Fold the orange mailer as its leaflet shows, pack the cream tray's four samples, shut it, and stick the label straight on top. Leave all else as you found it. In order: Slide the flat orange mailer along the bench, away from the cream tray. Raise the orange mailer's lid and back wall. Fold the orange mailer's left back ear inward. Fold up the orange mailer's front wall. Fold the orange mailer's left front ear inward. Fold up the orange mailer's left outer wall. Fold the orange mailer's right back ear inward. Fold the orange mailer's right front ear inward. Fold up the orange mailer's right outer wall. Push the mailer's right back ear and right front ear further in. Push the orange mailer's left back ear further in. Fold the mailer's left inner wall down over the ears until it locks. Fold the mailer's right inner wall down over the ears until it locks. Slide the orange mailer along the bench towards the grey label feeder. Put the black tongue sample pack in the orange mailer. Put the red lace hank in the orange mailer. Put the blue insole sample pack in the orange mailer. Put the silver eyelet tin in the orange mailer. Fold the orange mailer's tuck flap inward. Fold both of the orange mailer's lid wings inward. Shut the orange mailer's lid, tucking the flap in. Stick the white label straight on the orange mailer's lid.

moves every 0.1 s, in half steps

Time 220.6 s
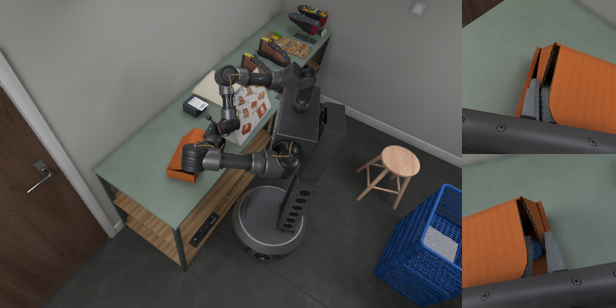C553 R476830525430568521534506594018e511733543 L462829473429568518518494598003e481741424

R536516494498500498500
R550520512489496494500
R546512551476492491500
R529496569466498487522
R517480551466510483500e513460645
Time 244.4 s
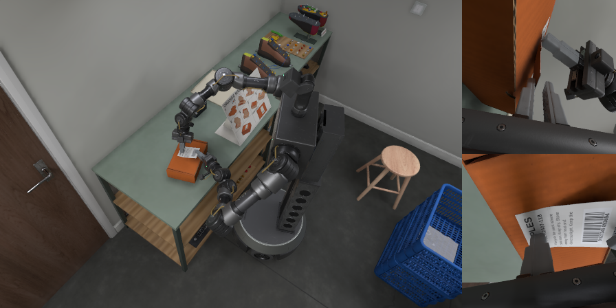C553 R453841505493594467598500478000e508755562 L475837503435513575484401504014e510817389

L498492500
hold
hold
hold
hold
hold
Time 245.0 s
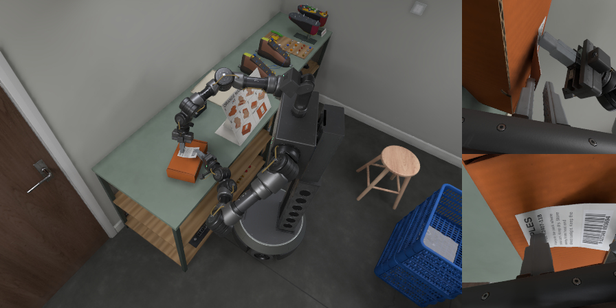C553 R453841505492594467598500478000e508755562 L475835503435513575485401504014e510817389

L498502500e494496501
hold
hold
L498502500
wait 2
L513496483
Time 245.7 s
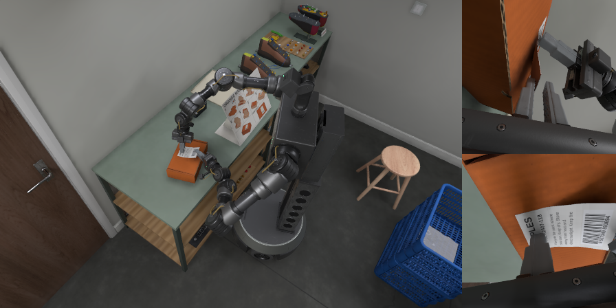C553 R453841505492594467598500478000e508755562 L475836503435513575485401504014e509817390

L527492465
L535486452
R502504502500502500540 L531480446500500500540
R514490497 L518470433500500500540
R529476494e505472523 L507460419500500500540e519440418
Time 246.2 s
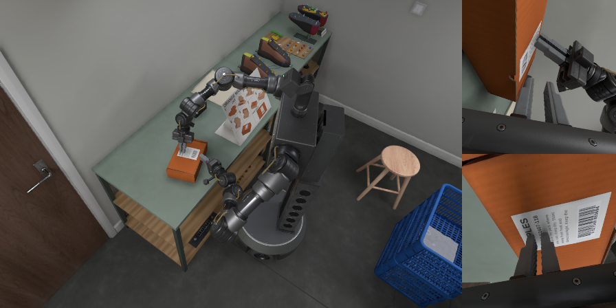C553 R454841505492594467597500477008e508754563 L481832493435514574484401504016e515814378

R552476487 L499452410500500500536
R572486484 L500450408
R564502486 L503452409
R541512493 L499452412
R518524496 L497458421
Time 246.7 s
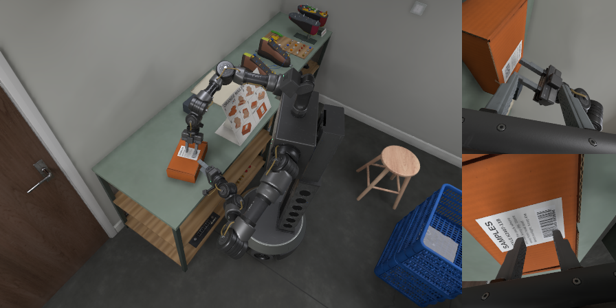C553 R468839502492594467597500477040e509751571 L482820468434514574484401504060e524794356

R506528499 L498466433
R502520500 L500478455
L500484473
R500508502
hold
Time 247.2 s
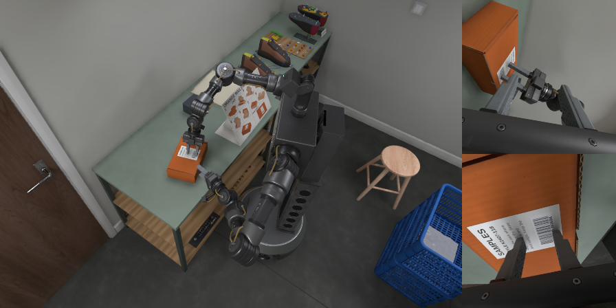C553 R468842501492594467597501477040e509753571 L482814458435514574484401504060e532783347

L498502500
hold
hold
R501476506
R503444514502500498520e507456513
R507412531e515432533
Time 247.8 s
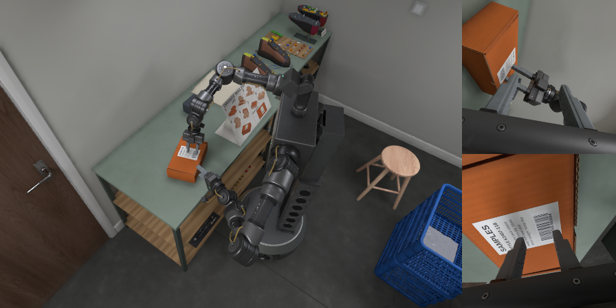C553 R468837503492594467597500477040e510750572 L481815458435514574484401504060e532783347

R515404548e523428550
R515402558e529428559
R512412555
R507432541
R506456527
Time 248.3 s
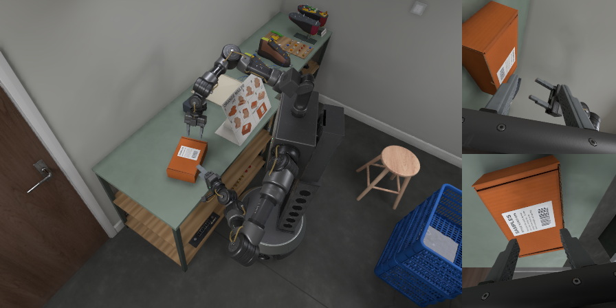C553 R471815515492594467597500477060e516734584 L481814458435514574484401504060e532783347

R505480511
hold
R500500500
hold
hold
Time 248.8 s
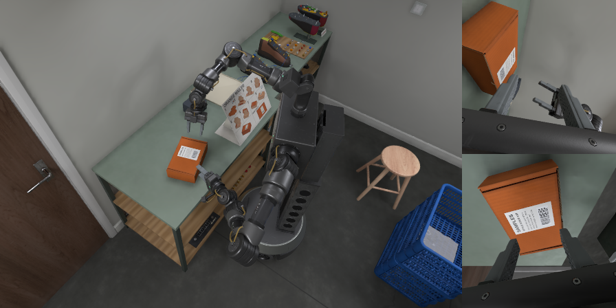C553 R472813516493594467597500477060e517732585 L481814458435514574484401504060e532783347

hold
hold
hold
hold
hold
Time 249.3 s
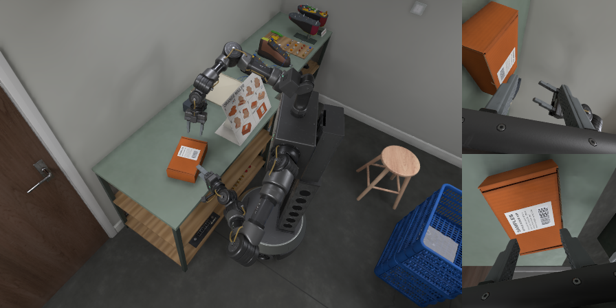C553 R472813516493594467597500477060e517732585 L481814458435514574484401504060e532783347

hold
hold
hold
hold
hold
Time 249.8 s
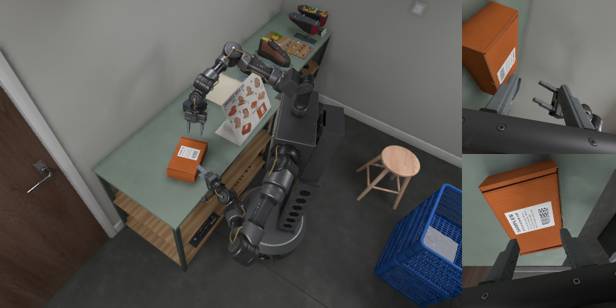C553 R472813516493594467597500477060e517732585 L481814458435514574484401504060e532783347

done
